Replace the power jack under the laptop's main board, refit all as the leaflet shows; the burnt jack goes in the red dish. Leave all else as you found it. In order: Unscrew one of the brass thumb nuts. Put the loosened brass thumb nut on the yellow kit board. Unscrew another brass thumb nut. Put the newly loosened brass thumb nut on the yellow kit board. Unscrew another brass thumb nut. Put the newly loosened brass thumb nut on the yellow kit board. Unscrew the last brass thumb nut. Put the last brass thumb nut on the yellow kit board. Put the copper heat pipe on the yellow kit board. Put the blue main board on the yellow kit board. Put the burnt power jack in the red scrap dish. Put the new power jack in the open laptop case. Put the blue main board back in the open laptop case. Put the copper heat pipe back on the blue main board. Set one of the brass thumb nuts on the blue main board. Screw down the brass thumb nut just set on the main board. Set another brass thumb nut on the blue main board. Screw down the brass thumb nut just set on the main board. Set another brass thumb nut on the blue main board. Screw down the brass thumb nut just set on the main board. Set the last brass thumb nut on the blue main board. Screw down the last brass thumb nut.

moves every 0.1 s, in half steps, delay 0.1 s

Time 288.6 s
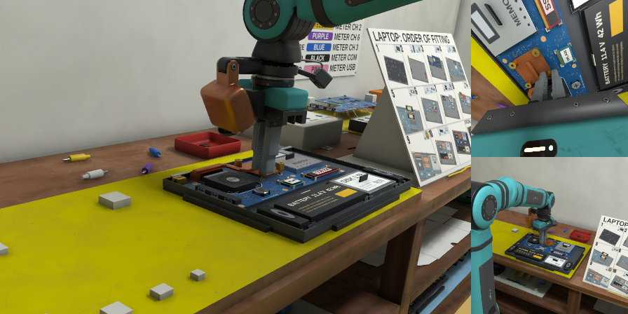C516 R518563453501600500562500422010

R501498498500506500500
R501498498500534500500
R501498498500568500500
R501498498500594500500
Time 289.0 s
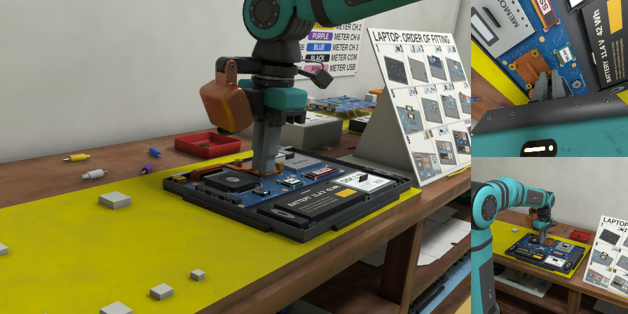C516 R518563453501600500541499409010

R501498498500604500500
R503498499500606500500
R502498498502598500500
R502498498502568500500
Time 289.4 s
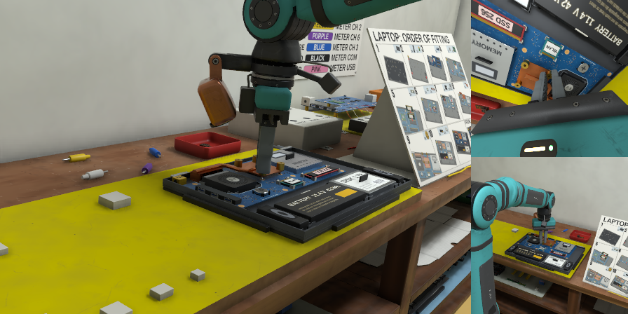C516 R518563453500600499486499401010

hold
hold
R501498498500502500510
R501498498499502498508
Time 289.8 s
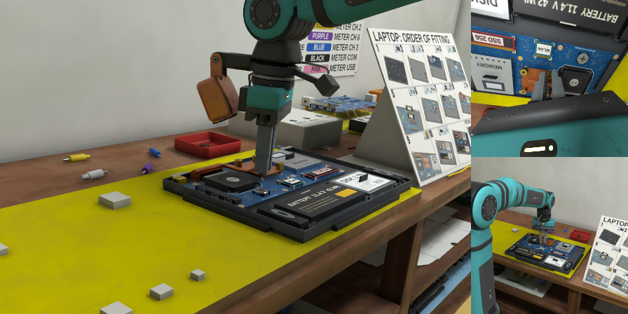C516 R518563453500600500472500404014

hold
hold
hold
hold
R502488499
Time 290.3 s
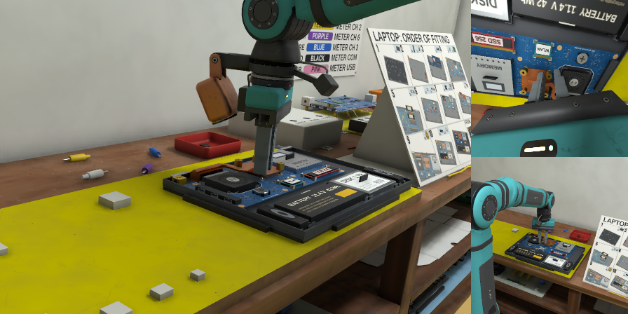C516 R518563453501600500471500404018

R502478499
R502470499
R502468499
R500466500501500502500
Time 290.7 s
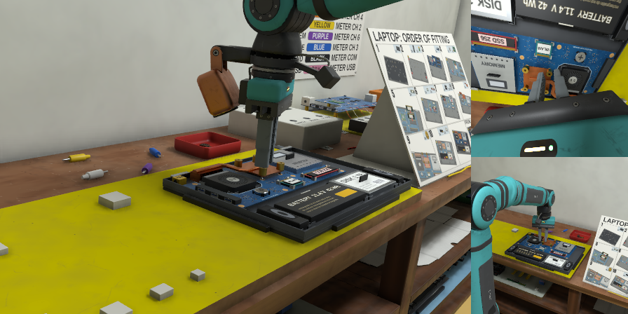C516 R518559453501600500471500404018

R502460499
R501444498
R501426498500500500540
R499414498501500502540
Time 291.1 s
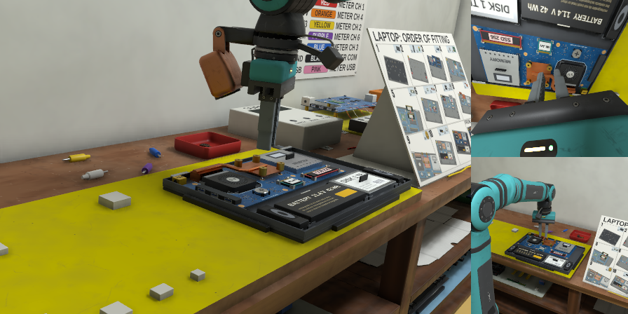C516 R518548453500600500471500404035

R502414499501500502535
R502428499
R502446499
R501470498
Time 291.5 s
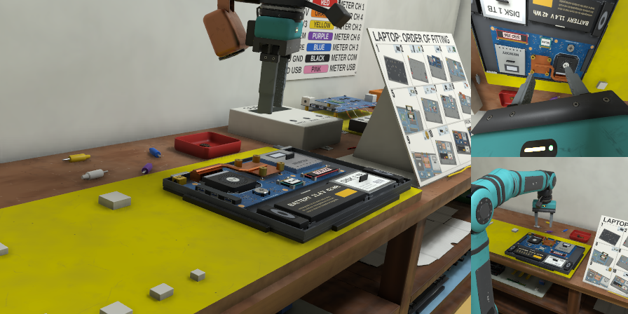C516 R518536453500600500471500404060

R501484498
hold
hold
hold
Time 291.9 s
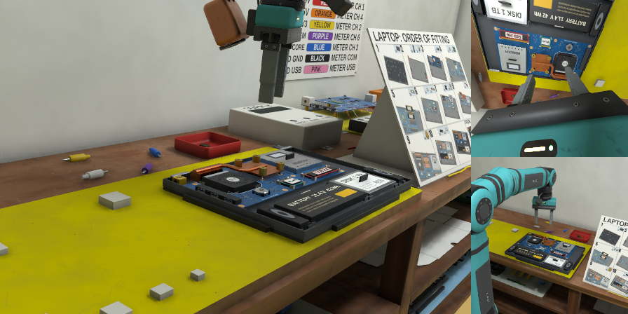C516 R518535453500600500471500404060

hold
hold
hold
hold
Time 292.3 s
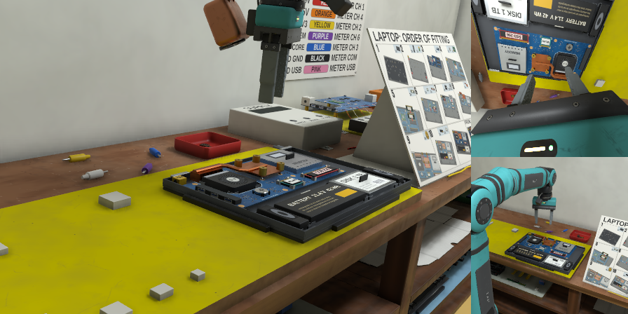C516 R518535453500600500471500404060

hold
hold
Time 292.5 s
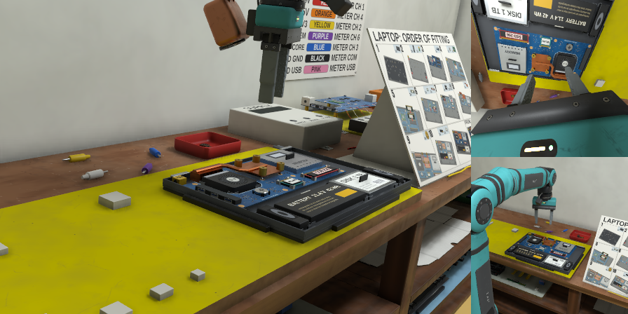C516 R518535453500600500471500404060

R502498499
done
